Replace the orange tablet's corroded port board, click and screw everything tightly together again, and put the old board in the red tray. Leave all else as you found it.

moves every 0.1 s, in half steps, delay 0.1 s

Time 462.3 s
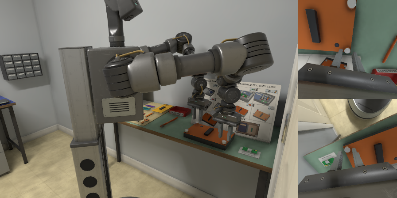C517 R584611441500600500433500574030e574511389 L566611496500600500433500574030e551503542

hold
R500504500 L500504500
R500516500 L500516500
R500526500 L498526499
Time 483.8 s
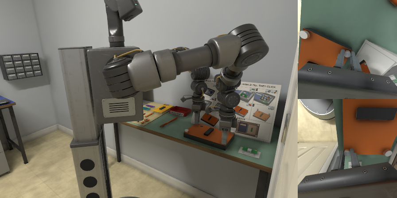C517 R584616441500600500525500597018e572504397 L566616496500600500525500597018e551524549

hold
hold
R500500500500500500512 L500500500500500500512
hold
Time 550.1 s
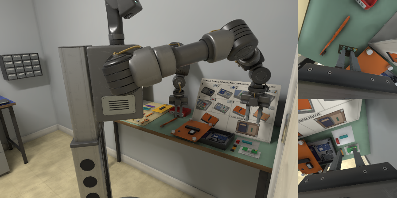C517 R616592445500600500577500436034e570501406 L539611517500600500598500479015e536516575

L521502629500484500500
L544502625502486499500e415494572
L554500616502490499500
L550502594502494499500
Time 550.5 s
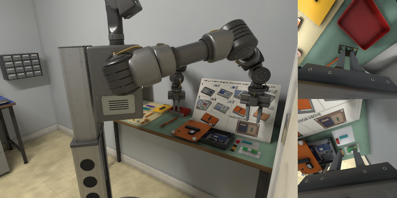C517 R616592445500600500577500436034e570501406 L545611544500600499600500491015e517515593

L536506567502496499500
L519504536
L505502511
hold
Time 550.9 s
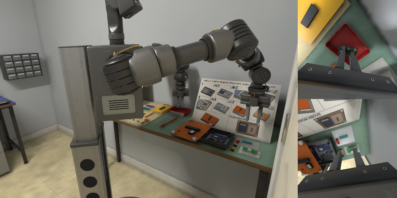C517 R616592445500600500577500436034e570501406 L551612556500600500600500493015e513516595

hold
hold
hold
L499516498
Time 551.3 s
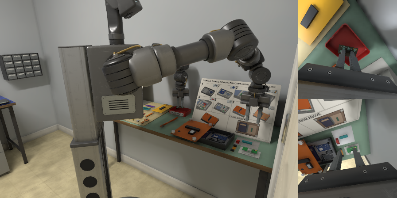C517 R616592445500600500577500436034e570501406 L551612556500600500600500493015e513516595

L501532498
L502538499
L500534500
L500526500
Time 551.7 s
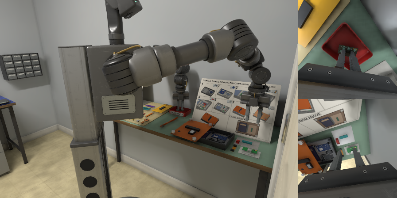C517 R616592445500600500577500436034e570501406 L551619556500600500600500493015e515521595

L500518500
L498510501
L498508501500500500510
L500504500500500500509
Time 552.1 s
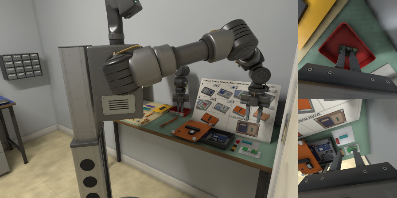C517 R616592445500600500577500436034e570501406 L551622556500600500600500493015e515523594

hold
hold
hold
hold
R492524486500498500497 L500492500
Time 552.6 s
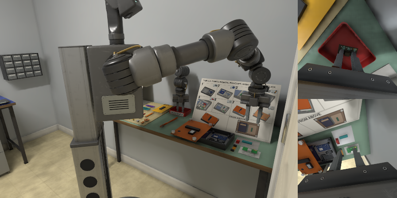C517 R616592445500600500577500436034e570501406 L551622556500600500600500493024e515523594

R485552471500496500494 L500482500
R479574456500496500500 L499468498
R477580450502496499494e515552437 L498458492e499472502
R475568451502496499500e513548436 L490458465e510470493
